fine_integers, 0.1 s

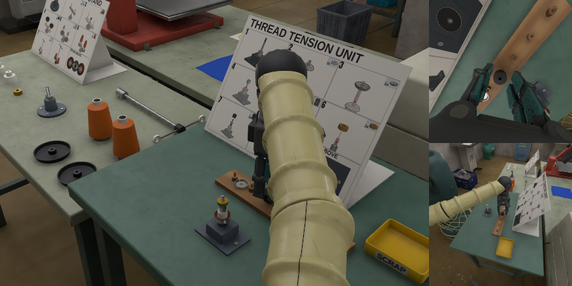R 812 -219 59, 1 1 -100, -94 -35 -1, 40. Camera 251 -683 620, 56 63 -54, 75 -67 0
81153,-21866,5949,-25774,17799,-34,3951

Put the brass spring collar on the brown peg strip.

80007,-21796,8358,-26572,16628,-1161,3950
